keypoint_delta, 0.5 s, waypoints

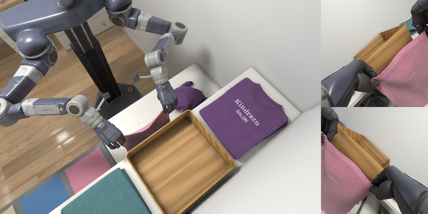R -170 845 182, 26 94 -22, 73 -34 -59, 0, tips 17 40 124, 22 51 126, 4 47 125, -12 47 122, -28 49 109. L 23 846 321, 12 94 -31, -34 33 88, 0, tips 16 -39 125, 22 -52 126, 5 -50 127, -12 -47 122, -27 -49 110. Base. Camera 1286, 0 93 37, 100 0 0

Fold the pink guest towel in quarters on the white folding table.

R493556506492503507492505507t505542474i496473486m501487493r500500500l500500500 L497556508496503512496505511t502476490i498514494m500509495r500500500l500500500
